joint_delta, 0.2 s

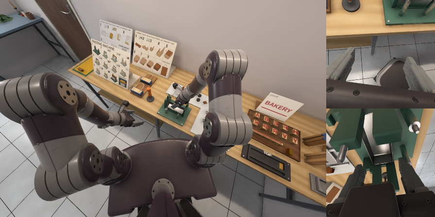R joints 7 10 39 110 70 20 54, 418 -161 98, 27 30 -92, -78 62 -3, 68. L joints 10 -6 46 132 105 35 15, 326 110 131, 36 -50 -79, -80 -60 1, 94. Torso joints 695. Base. Camera 8 -10 746, 50 -7 -86, -15 -99 0

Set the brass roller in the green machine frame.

R529469370615349506624500 L500499500501500500500500 B500500500
